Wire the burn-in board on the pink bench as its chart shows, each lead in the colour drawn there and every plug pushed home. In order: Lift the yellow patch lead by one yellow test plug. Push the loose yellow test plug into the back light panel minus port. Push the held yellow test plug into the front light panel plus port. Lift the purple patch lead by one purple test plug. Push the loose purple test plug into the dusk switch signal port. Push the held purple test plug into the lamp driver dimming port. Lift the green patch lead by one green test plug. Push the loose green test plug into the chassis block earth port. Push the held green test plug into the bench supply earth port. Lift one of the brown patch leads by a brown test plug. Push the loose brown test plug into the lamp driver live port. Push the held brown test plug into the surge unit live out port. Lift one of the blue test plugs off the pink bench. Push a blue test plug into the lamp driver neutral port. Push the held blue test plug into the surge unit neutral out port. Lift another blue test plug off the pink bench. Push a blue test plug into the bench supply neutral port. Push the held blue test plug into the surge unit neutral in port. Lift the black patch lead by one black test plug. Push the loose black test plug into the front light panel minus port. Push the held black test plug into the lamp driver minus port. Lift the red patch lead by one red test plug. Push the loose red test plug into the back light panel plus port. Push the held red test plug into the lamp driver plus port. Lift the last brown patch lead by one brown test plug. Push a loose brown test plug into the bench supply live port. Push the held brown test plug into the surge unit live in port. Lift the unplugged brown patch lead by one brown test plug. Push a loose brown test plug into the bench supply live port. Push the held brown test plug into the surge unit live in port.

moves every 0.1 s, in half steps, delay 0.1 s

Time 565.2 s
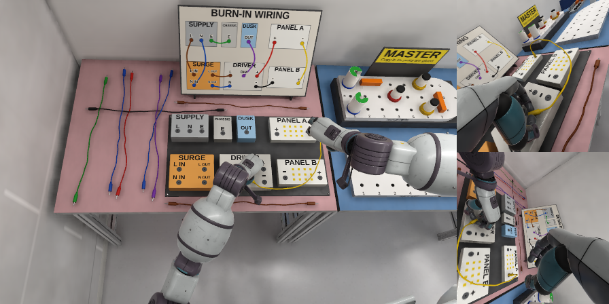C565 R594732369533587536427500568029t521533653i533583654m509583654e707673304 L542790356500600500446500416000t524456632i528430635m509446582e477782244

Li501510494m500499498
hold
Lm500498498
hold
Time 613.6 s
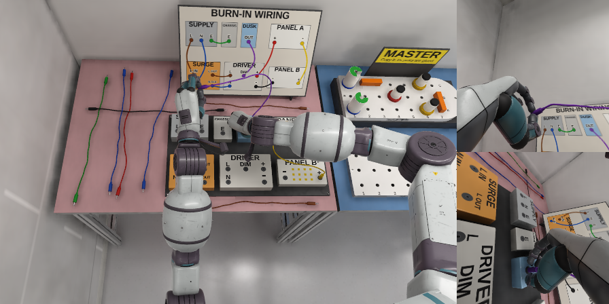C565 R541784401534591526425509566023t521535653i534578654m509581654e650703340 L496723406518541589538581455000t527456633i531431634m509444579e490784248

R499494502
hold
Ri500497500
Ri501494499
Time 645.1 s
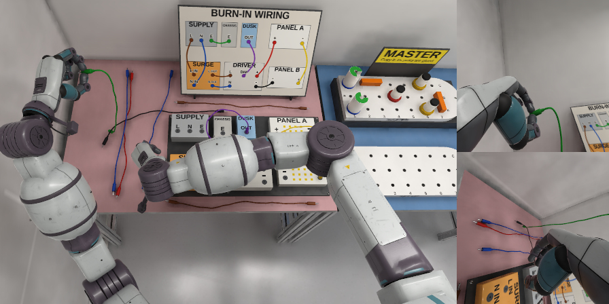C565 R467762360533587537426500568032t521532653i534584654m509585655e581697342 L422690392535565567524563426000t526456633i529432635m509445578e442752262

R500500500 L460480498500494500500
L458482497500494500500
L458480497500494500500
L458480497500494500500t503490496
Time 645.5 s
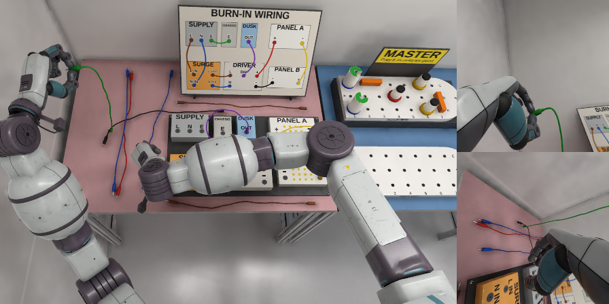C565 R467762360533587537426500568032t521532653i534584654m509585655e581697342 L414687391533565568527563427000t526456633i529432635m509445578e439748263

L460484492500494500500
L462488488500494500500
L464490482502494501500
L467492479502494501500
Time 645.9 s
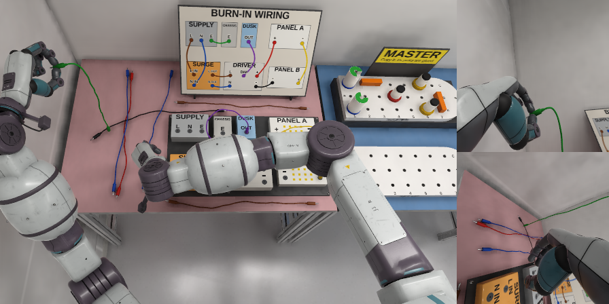C565 R467762360533587536426500568032t521532653i534584654m509585655e581697342 L406684390531565569530563428000t526456633i529432635m509445578e436745262

L470498476500494500500
L473500475500494500500
L474502473
L476502472500496500500
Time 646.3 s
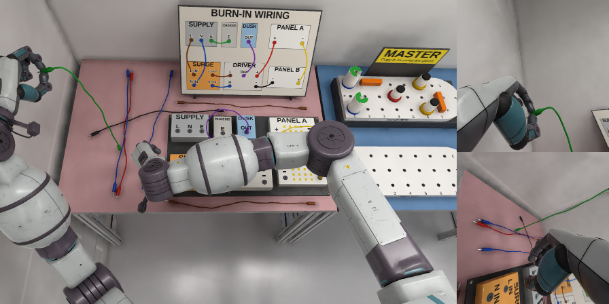C565 R467762360533587537426500568032t521532653i534584654m509585655e581697342 L400683385527565571532563430000t526456633i529432635m509445578e433745259

L476502472500496500500e495506485
L477504475498496499500e497506486
L482512480498496499500
L488518485
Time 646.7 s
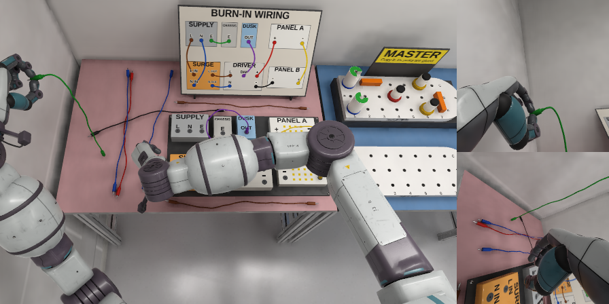C565 R467761360533587537426500568032t521532653i534584654m509585655e581697342 L395684380526565572534563430000t526456633i529432635m509445578e432747256

L495524492
L498522495
L501524496
L505524498
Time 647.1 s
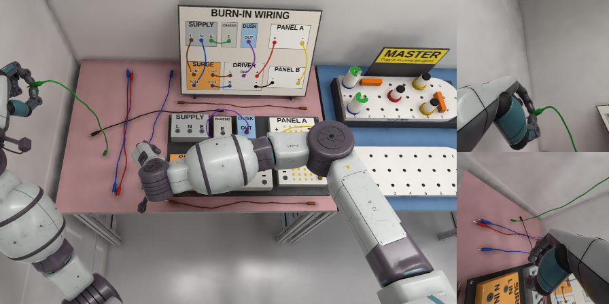C565 R467762360533587537426500568032t521532653i534584654m509585655e581697342 L394688378525565572535563430000t526456633i529432635m509445578e432749253

L516518504500504500500
L526510510500508500500
L535504515500510500500
L540498519500512500500
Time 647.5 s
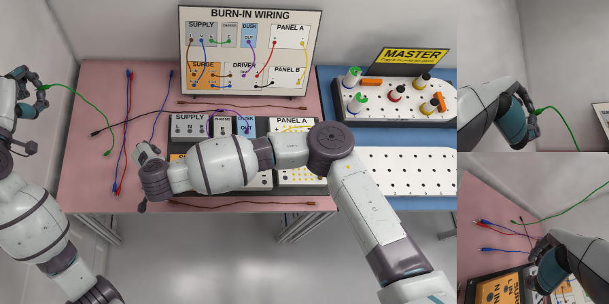C565 R467761360533587537426500568032t521532653i534584654m509585655e581697342 L398691379528565571532563429000t526456633i529432635m509445578e434751252

L542496520500512500500
L542494520500512500500
L539496516500512500500
L531496514500510500500
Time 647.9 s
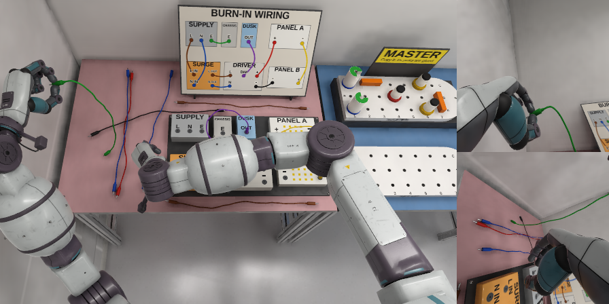C565 R467762360533587537426500568032t521532653i534584654m509585655e581697342 L407691383533565568526563427000t526456633i529432635m509445578e435751255

L521498508
hold
L500500500
hold
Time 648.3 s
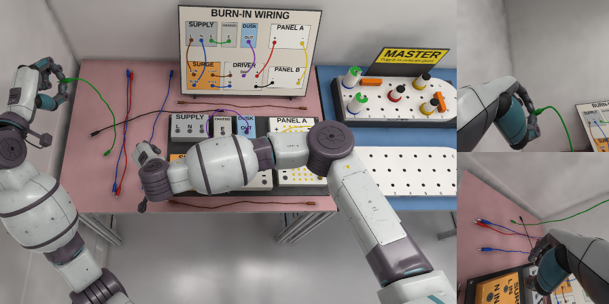C565 R467762360533587537426500568032t521532653i534584654m509585655e581697342 L410690384535565567524563426000t526456633i529432635m509445578e436750256

hold
hold
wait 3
R480504497499500504500
R455510496498498510500
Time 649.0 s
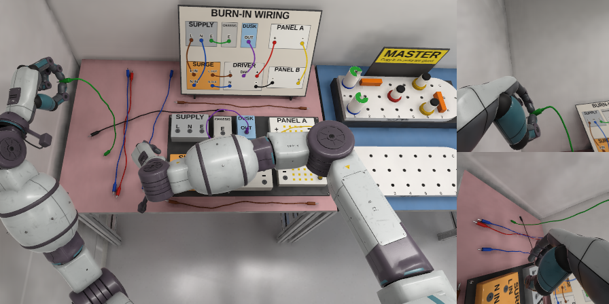C565 R467762360533587537426500568032t521532653i534584654m509585655e581697342 L410690384535565567524563426000t526456633i529432635m509445578e436750256

R424518493498496518500e459524483
R401524491497494525500e451530478
R379528487496492528500e444564462
R370530488497492531500e441580453
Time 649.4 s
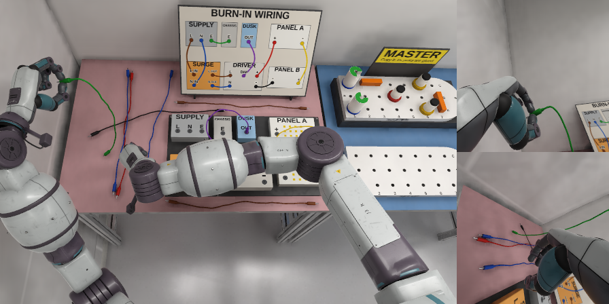C565 R453765359523591535426493566032t521532653i534584654m509585655e573701339 L410690384535565567524563426000t526456633i529432635m509445578e436750256

R371536493496490535500e442570451
R378536508497490537500e448550455
R409542545497490537500e471542468
R444552577498492535500e495544479
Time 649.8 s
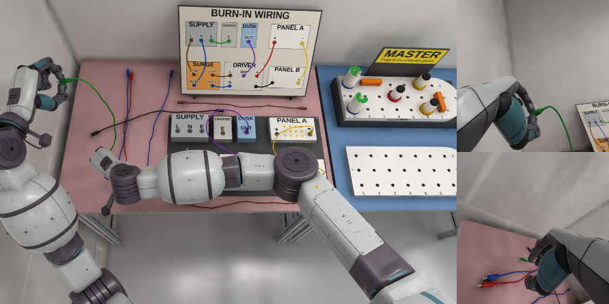C565 R426772358501595533425480563033t521532653i534584654m509585655e560714329 L410690384535565567524563426000t526456633i529432635m509445578e436750256

R475558591498494529500e507542488
R486558578499494521500e501536485
R494560556e494530483
R495558537502498507500e486524480
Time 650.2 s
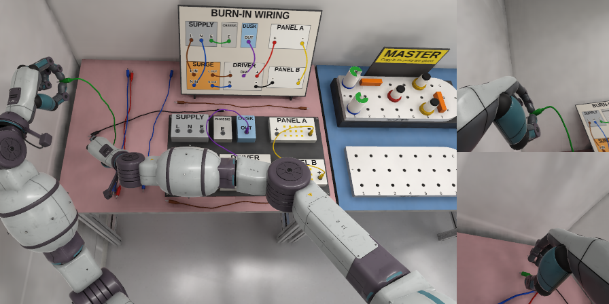C565 R417783373483594530427468560033t521532653i534584654m509585655e558721325 L410691384535565567524563426000t526456633i529432635m509445578e436750256

R494550523
R497540520
R500524513
hold
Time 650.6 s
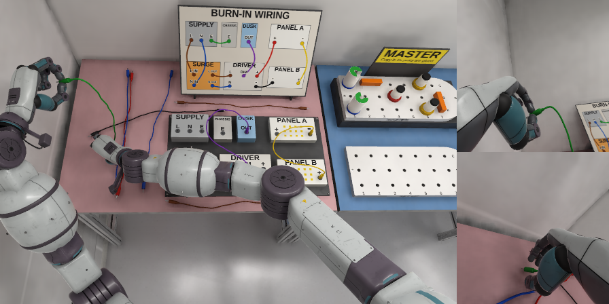C565 R416793379481593530427466559033t521532653i534584654m509585655e555725321 L410690384535565567524563426000t526456633i529432635m509445578e436750256

R499500502
hold
hold
hold
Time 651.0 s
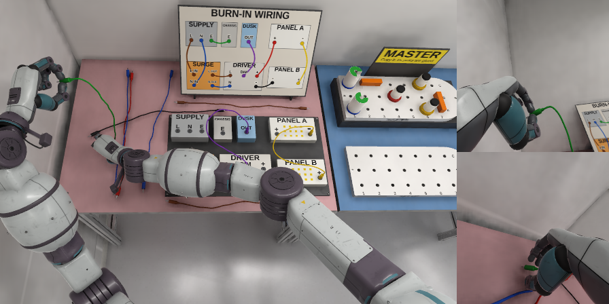C565 R416794380480593530427465559033t521532653i534584654m509585655e554725321 L410690384535565567524563426000t526456633i529432635m509445578e436750256

hold
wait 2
R498502499
R496502499t500502500i500499500m500498500
R496502499t500505500i500496500m500495500
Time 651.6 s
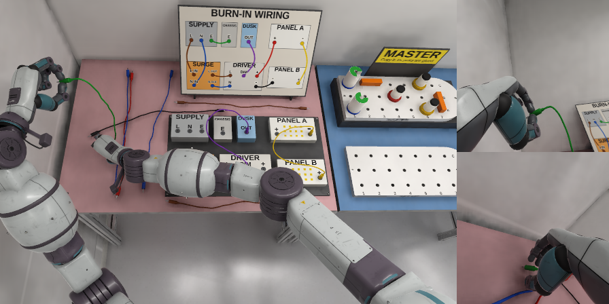C565 R416794380480593530427465559033t521532653i534584654m509585655e554726320 L410690384535565567524563426000t526456633i529432635m509445578e436750256

Ri500496500m500495500
Rt500504500i500495500m500495500
R500500500t500503500i500495500m500495500
Rt500503500i500495500m500495500
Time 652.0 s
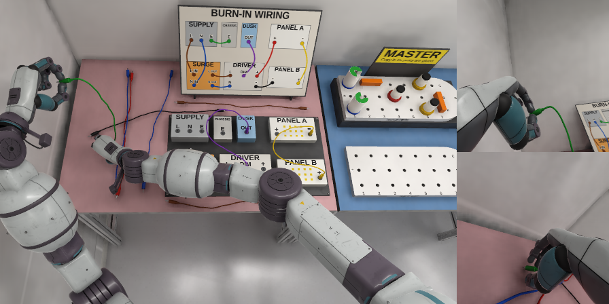C565 R415795380480593530427465559023t521536653i534580655m509579655e554726320 L410690384535565567524563426000t526456633i529432635m509445578e436750256

Rt500503500i500495500m500494500
Rt500503500i500495500m500494500
Rt500504500i500495500m500494500
Rt500504500i500495500m500494499
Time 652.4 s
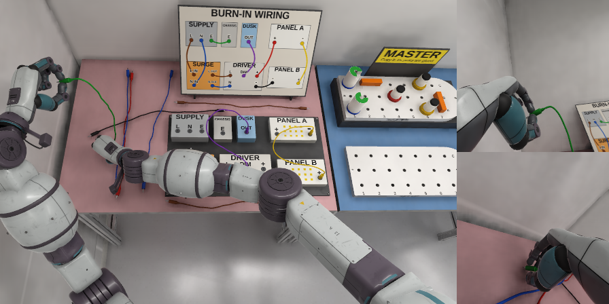C565 R415795380480593530427465559012t522540653i534574655m509572655e554726320 L410690384535565567524563426000t526456633i529432635m509445578e436750256

Rt500504500i500495500m500494499
Rt500499500i500499500m500499500
Rt500503499i499499499m500499499
Rt500508497i499498498m500498498
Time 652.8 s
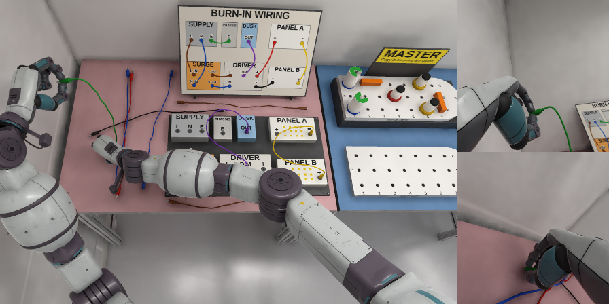C565 R415795379480593530427465559006t522542654i534569655m509567655e554726320 L410690384535565567524563426000t526456633i529432635m509445578e436750256

Rt501510497i499496498m500496498
hold
Rt500507498
hold
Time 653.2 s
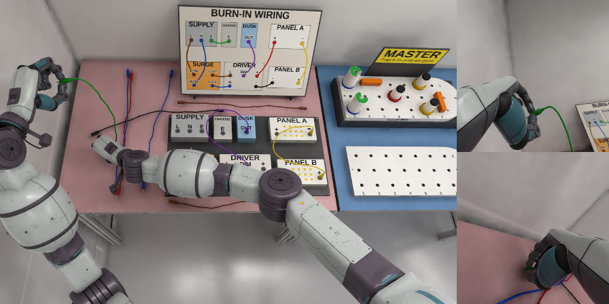C565 R415795379480593530427465559004t522544652i533569654m509568654e554726320 L410690384535565567524563426000t526456633i529432635m509445578e436750256

hold
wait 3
R500480500501500496500
R500454500501498492500
R504418501502498484500
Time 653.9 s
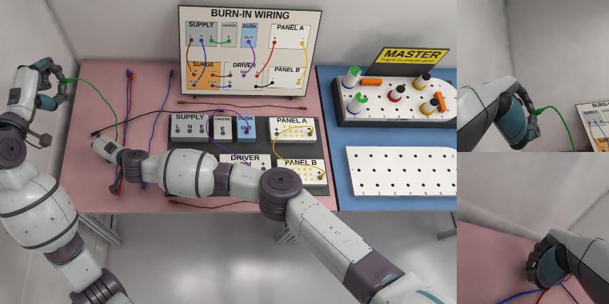C565 R415792379482593531427466559003t522545652i533568654m509567654e554725320 L410691384535565567524563426000t526456633i529432635m509445578e436750256

R518400502504498478500e509426540
R552402511505496474500e534420553
R590424521505494470500e563430560
R619458529503496469500e585450559
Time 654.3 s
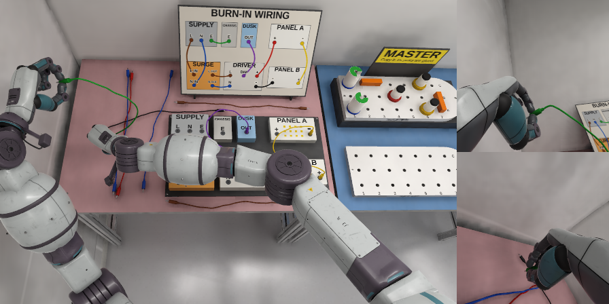C565 R422774381495594534421475556002t522545652i533568653m509567654e557712328 L410690384535565567524563426000t526456633i529432635m509445578e436750256

R631486532502496471500e593466554 L506502502
R638506532502496473500i500498500m499496498e598476547 L521508508502498501500e519516507
R637502534503496474500e598472541 L540510513506496500500
R636504531503498474500e594472533 L571522522509492499500
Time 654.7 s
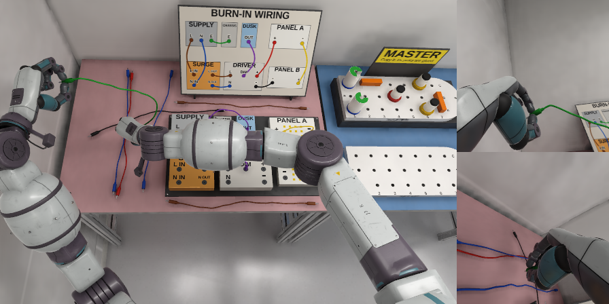C565 R449770387511592537416489553001t522546652i533568654m509567654e576705339 L412691385535564568524564427000t526456633i529432635m509445578e437751257

R638506532502498473500t500506499i499497499e592472528 L595534531511490500500
R638506532502498473500e590472523 L615542536515488501500
R637504534503498475500e591470519 L622548539516486502500
R634508530503498475500t500506498i499496499m500497499e586474515 L625560538517484500500e615574489
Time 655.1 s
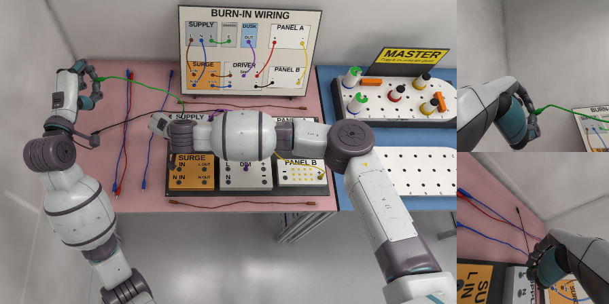C565 R477771394526588540414502551000t522547652i533568654m508566653e595699345 L431698391530558576530570435000t526456633i529432635m509445578e451762258

R628510528502498477500e584476510 L623564537517486500500e595566473
R613512523501498481500m500496499e577482505 L620568534517486500500t502490497e567554457
R600518518501498485500e572490501 L614572532517486500500e552546453
R585524512e565500498 L605572528516488502500e549540459
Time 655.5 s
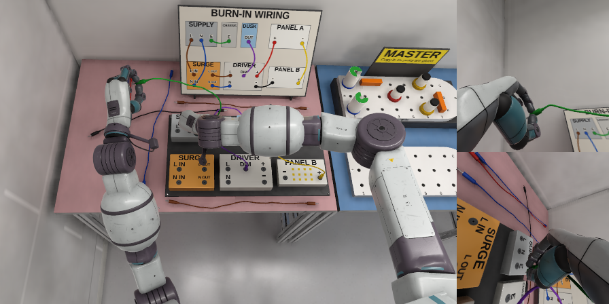C565 R502772399537583542414513550000t522547652i533568655m508565654e613695347 L456710399521549585536576447000t526456633i529432635m509445578e470775253

R575526511500500496500e559504496 L591566525515490501500e553534471
R559520509 L570548519511492500500e547522481
R545520506 L546534513506494500500e542516490
R523512502 L521516506e527508497
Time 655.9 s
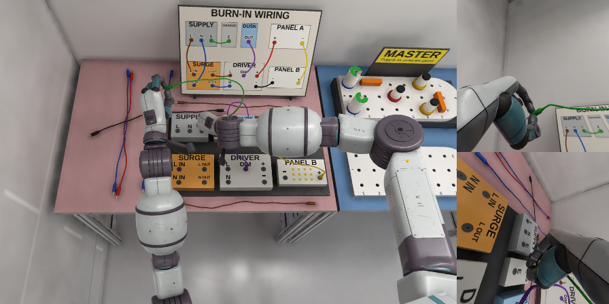C565 R517777401539582543414515549000t522547652i533568655m508565654e625695347 L472722404515541590540581456000t526456634i529432635m509445578e481782247

R508506501
hold
L498502499
hold
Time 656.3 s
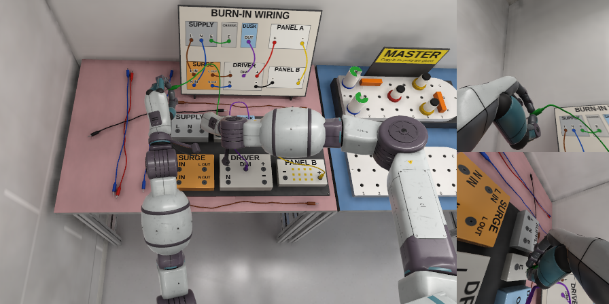C565 R519778401539582543414515549000t522547652i533568654m508565654e628695346 L474723404514541590540581457000t526456634i529432635m509445578e484783247

hold
R502498501 L502498501
hold
R500498500
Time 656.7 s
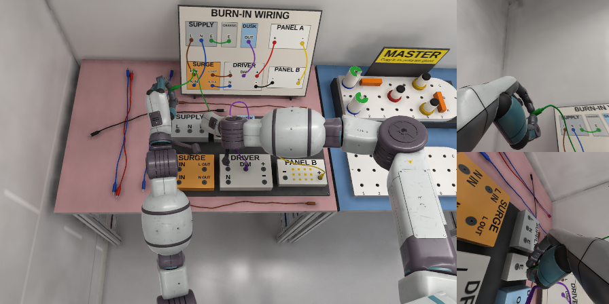C565 R519778401539582543414515549000t522547652i533568654m508565654e628695346 L474723404514541590540581457000t526456634i529432635m509445578e484783246

L500500500
hold
hold
hold
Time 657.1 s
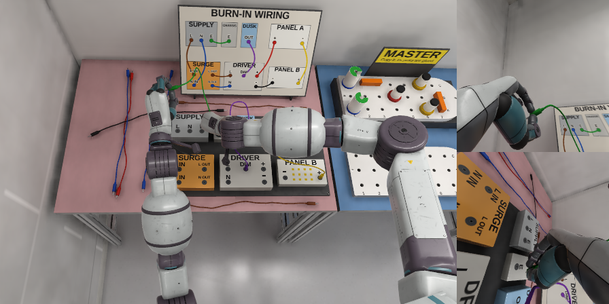C565 R519778401539582543414515549000t522547652i533568654m508565654e628695346 L474723404514541590540581457000t526456634i529432635m509445578e484783246

hold
R502498501494508511500
R505496504485516522500
R509496505479524533500
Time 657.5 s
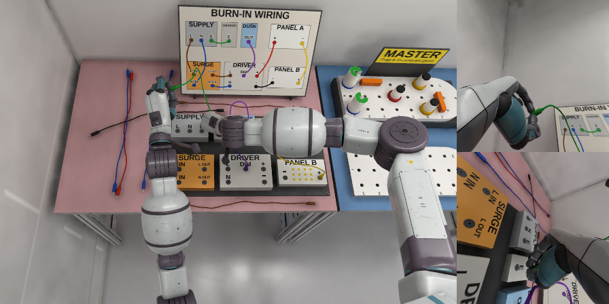C565 R519778401537584539416513552000t522547652i533568654m508565654e629696346 L474723404514541590540581457000t526456634i529432635m509445578e484783247

R510496508475526538500
R511496506475528540500e548526486
R508494507477528540500e548524486
R507496505480524535500e542522486
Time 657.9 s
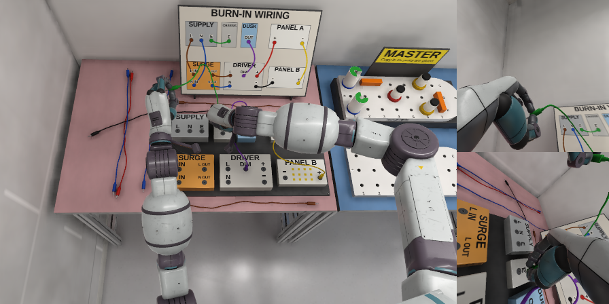C565 R520777401519597518425502566000t522547652i533568654m508565654e637701344 L474723404514541590540581457000t526456634i529432635m509445578e484783246

R508500503484518526500
R504498501490508515500
hold
hold
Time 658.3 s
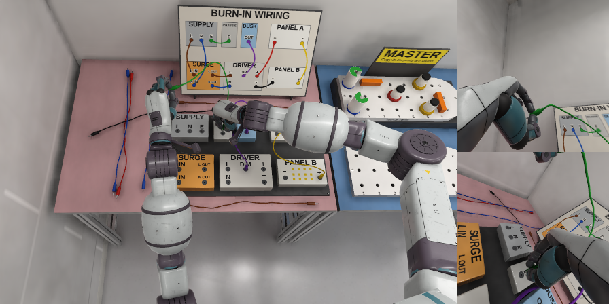C565 R520777401504600507432497573000t522547652i533568654m508565654e643704341 L474723404514541590540581457000t526456634i529432635m509445578e484783247

hold
hold
hold
R498502499
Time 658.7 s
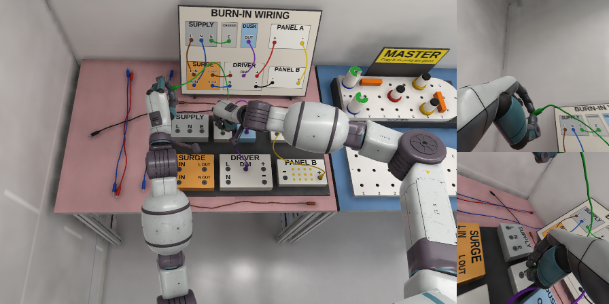C565 R520777401504600507432497573000t522547652i533568654m508565654e644704341 L474723404514541590540581457000t526456634i529432635m509445578e484783247

hold
hold
hold
hold
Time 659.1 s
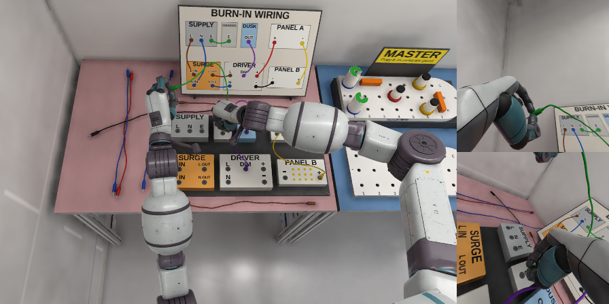C565 R520777401504600507432497573000t522547652i533568654m508565654e643705341 L474723404514541590540581457000t526456634i529432635m509445578e484783247

hold
R500512496511502500500
R501524492520502499500
R502530490520500499500
R501520498515500499500
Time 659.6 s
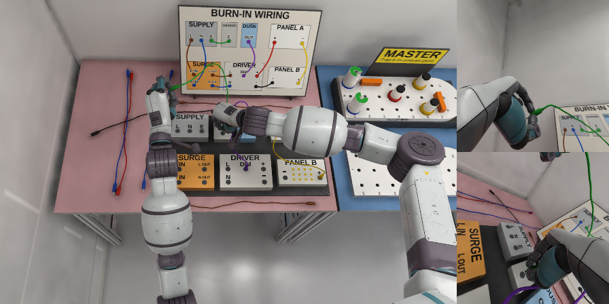C565 R520780401504599514433493573000t522547652i533568654m508565654e644707341 L474723404514541590540581457000t526456634i529432635m509445578e484783246

R499516502
R498514506
R499512504
R500512500
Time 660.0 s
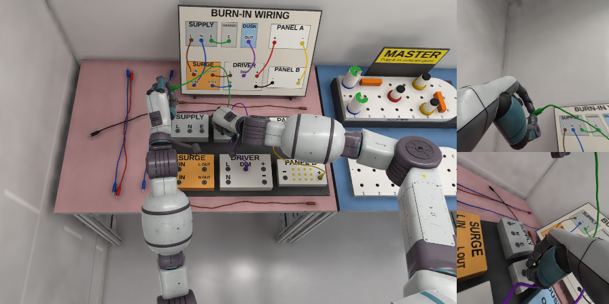C565 R520783401505598520433488573000t522547652i533568654m508565654e644710340 L474723404514541590540581457000t526456634i529432635m509445578e484783247

hold
hold
Lt501489495
hold
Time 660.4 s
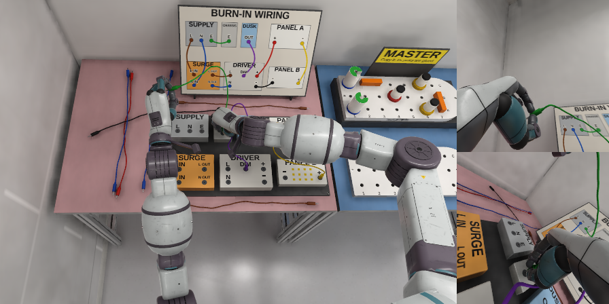C565 R520784401505598520432488573000t522547652i533568654m508564654e644711339 L474723404514541590540581457000t526456634i529432635m509445578e484783246

R502506501
R502496501
R502484501
R499476502
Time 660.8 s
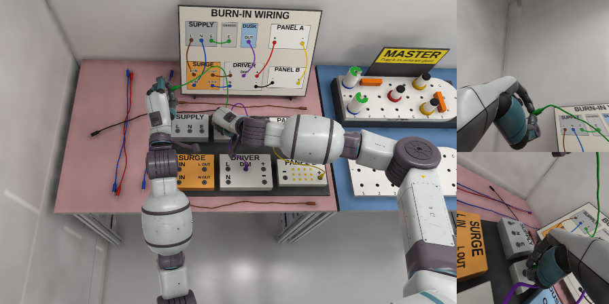C565 R520784401505598520432488573000t522547652i533568655m508564654e644711340 L474723404514541590540581457000t526456634i529432635m509445578e484783246

R500472500e502480505
hold
R500492500
hold
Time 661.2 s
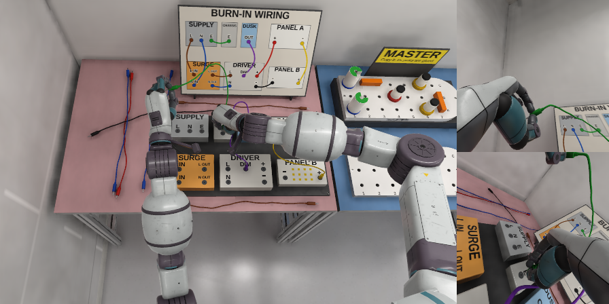C565 R520779401505598520432488573000t522547652i533568655m508564654e645708340 L474723404514541590540581457000t526456634i529432635m509445578e484783247

hold
R502506501490500505500
R504512500479500509500
R506514502479500509500
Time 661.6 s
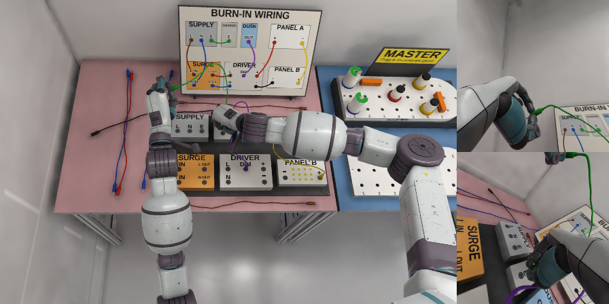C565 R520780401504598518433489573000t522547652i533568655m508564654e645708340 L474723404514541590540581457000t526456634i529432635m509445578e484783247

R503514503484500509500
R500512504490500505500
R500510504
R499510504
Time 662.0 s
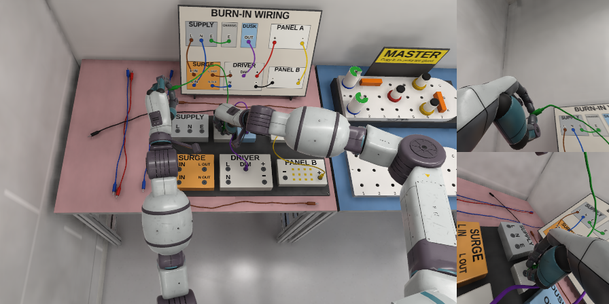C565 R520783401498600506433494574000t522547652i533568655m508564654e645708340 L474723404514541590540581457000t526456634i529432635m509445578e484783247

R500512500
hold
hold
hold
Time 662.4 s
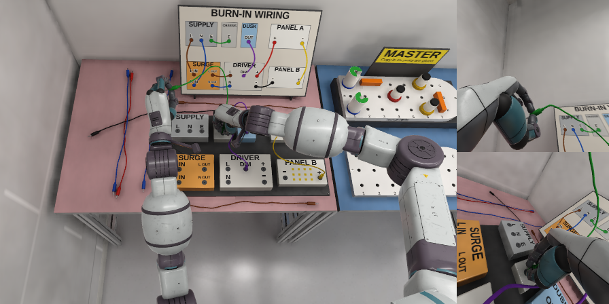C565 R520784401498600506433495574000t522547652i533568655m508564654e645709340 L474723404514541590540581457000t526456634i529432635m509445578e484783247

hold
R500508500t500510497i499494498m500496498
R500514500i499493498
R500520500t500510497
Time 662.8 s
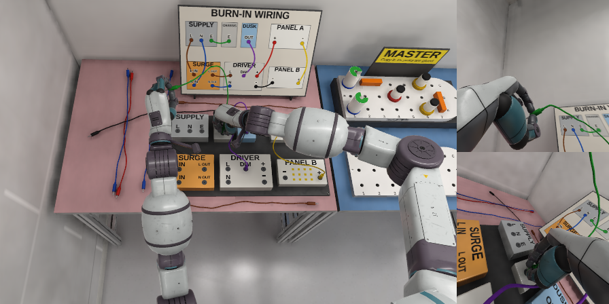C565 R520785402498600506433494574000t522548652i533568655m508564654e645709340 L474723404514541590540581457000t526456634i529432635m509445578e484783247

R500522500t500510497m500495498
R500524500
R500526500e496506499
R500524500
